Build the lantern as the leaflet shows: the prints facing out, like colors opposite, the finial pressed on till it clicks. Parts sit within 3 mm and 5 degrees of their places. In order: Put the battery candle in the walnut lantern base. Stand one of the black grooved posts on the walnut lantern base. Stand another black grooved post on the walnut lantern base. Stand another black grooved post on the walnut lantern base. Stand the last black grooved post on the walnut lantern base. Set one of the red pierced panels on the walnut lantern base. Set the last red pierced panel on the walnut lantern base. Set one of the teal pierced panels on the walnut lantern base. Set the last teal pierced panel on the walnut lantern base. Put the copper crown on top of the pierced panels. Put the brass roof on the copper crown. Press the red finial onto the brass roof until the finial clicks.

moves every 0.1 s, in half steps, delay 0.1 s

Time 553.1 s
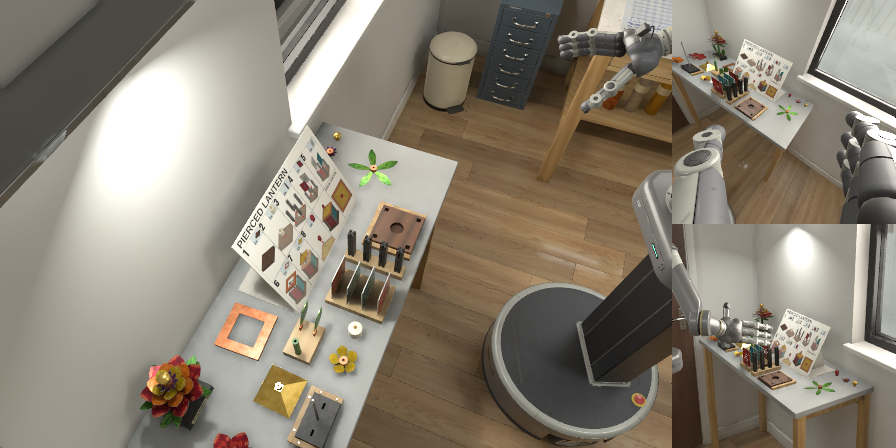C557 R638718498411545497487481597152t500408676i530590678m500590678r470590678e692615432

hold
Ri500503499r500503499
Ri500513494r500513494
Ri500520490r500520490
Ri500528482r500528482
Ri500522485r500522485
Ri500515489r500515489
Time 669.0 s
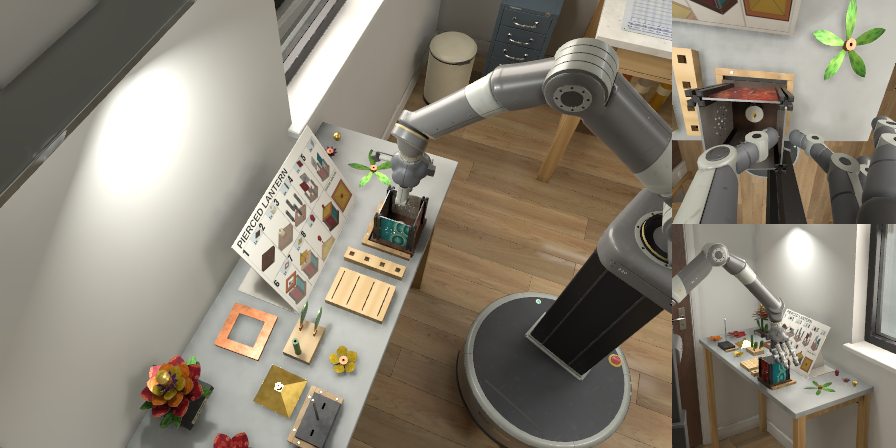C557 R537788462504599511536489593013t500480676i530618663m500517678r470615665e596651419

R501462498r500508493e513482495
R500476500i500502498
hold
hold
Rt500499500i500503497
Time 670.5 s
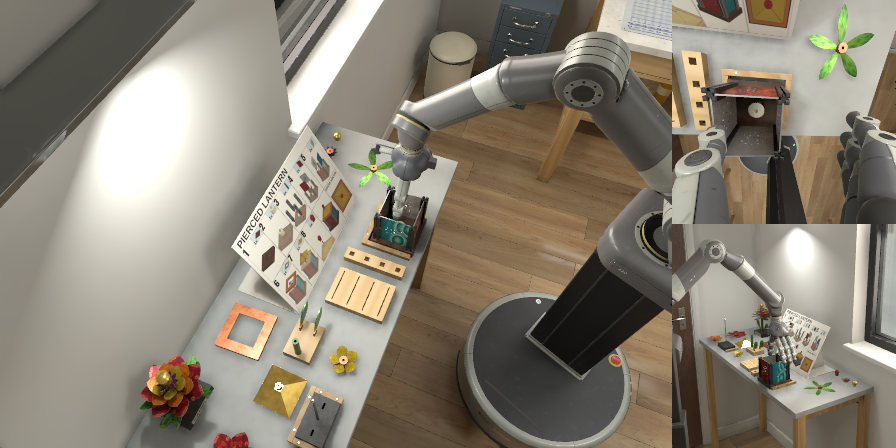C557 R537782462504599511536489593152t500410677i530590678m500590679r470591678e598647418

R500492500
R500480500
R501466498
R503456500t500499500
R502462501
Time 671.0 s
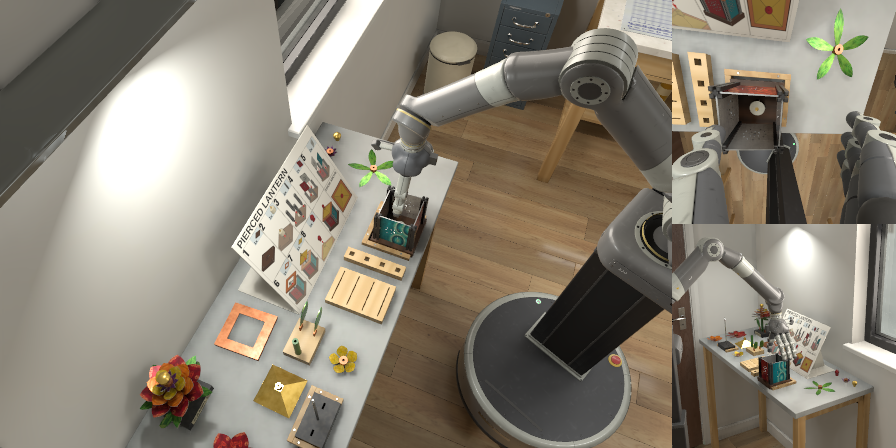C557 R537776462504599511536489593152t500408676i530591678m500590678r470591678e600645417

R499476502
R498490499
hold
hold
hold
B503500497
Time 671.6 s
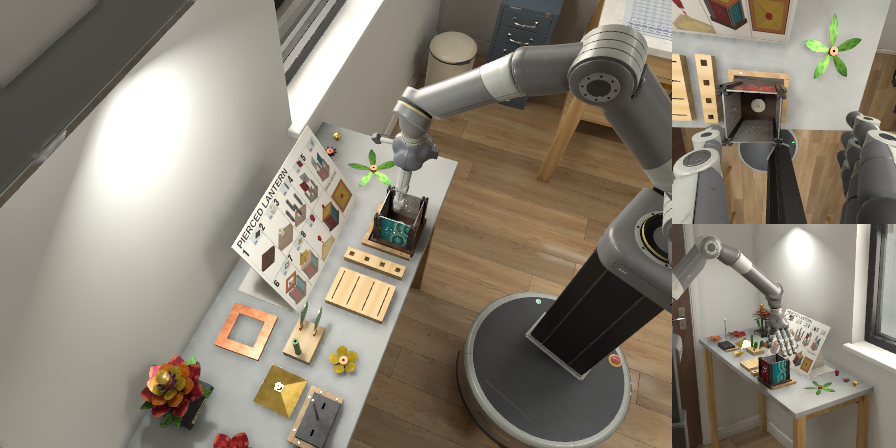C557 R537772462504599511536489593152t500407676i530591678m500590678r470591678e602642415

B511500487
B523499473
R498500499 B535499459
R499500502 B544498449
B551497439
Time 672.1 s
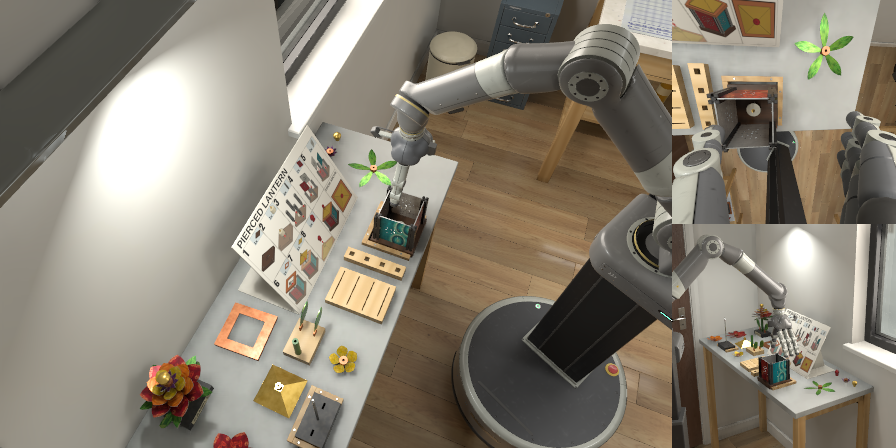C557 R536772467504599510543489590152t500407676i530591678m500590678r470591678e597642415

B557497433
B560496431
B560496429
B558496432
B553497438
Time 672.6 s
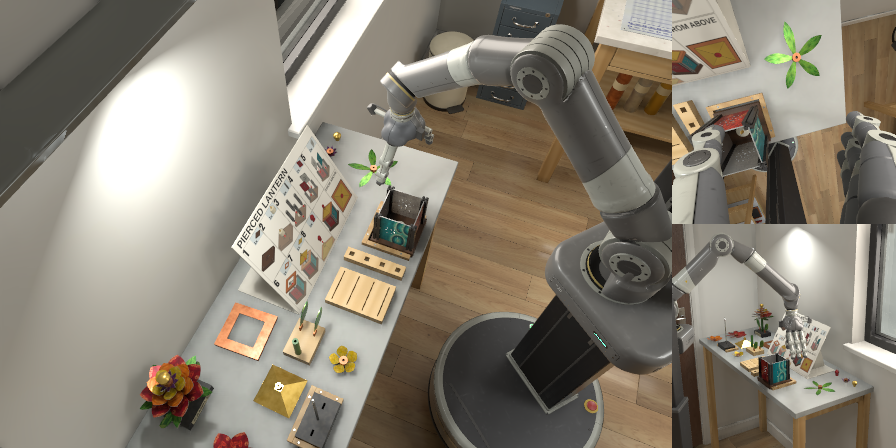C557 R533772482507599509565489576152t500407676i530591678m500590678r470591678e579642417

B546497446
B537498457
B527499470
R500500500 B514499484
R500500497
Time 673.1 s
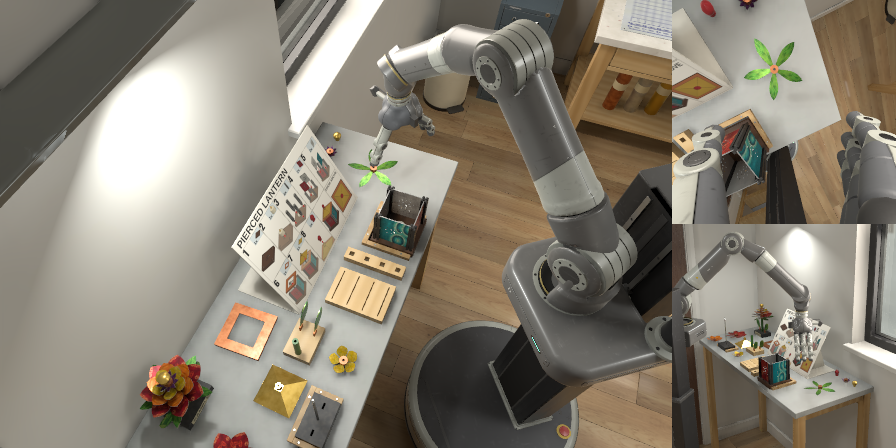C557 R533772494509599507578489562152t500407676i530591678m500590678r470591678e565642421

hold
hold
hold
hold
hold
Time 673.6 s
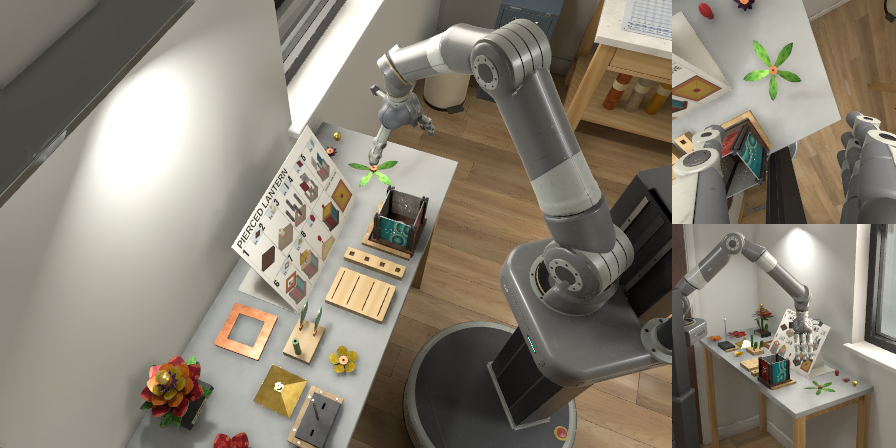C557 R533772494509599507578489561152t500407676i530591678m500590678r470591678e565642421

R494492498t500504500i500496500m500497500r500497500
R483482493t500512500i500488500m500489500r500489500
R464468485t500508503i500496501m500496501r500496501
R451456476t500501499i500499499m500500499r500499499
R449454454500498500500t500501499i500497499m500498499r500497499
